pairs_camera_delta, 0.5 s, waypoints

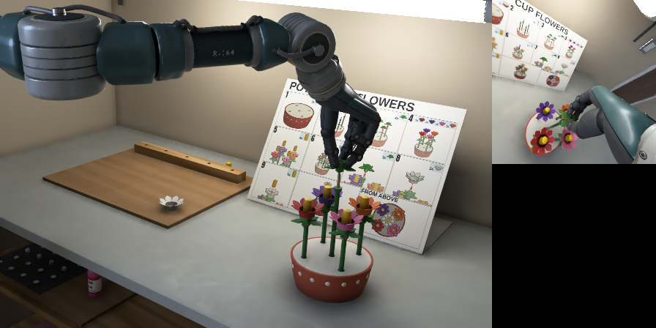R 154 -10 946, -5 93 37, 87 -14 46, 7, tips 15 36 125, 24 57 126, 6 58 125, -10 43 56, -22 42 51. Base. Camera 543, 3 -94 -34

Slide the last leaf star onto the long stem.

position x=-1 y=+12 z=+4 rotation rx=+0.0 ry=+0.2 rz=+0.1 grip=-7 thumb thumb_x=+1 thumb_y=+8 thumb_z=-2 index index_x=-1 index_y=-4 index_z=-1 middle middle_x=+0 middle_y=-4 middle_z=-2 ring ring_x=+0 ring_y=+0 ring_z=+0 little little_x=+0 little_y=+0 little_z=+0
